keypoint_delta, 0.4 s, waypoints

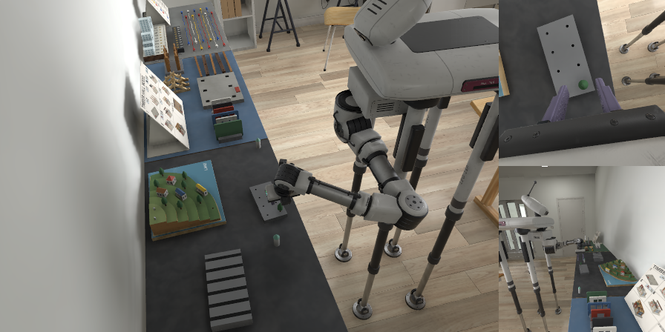R 30 995 892, -9 91 41, 97 0 22, 46. Base. Camera 1084, -5 68 73, 100 8 0

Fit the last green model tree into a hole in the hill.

R499544503499499503499499503 B500500500
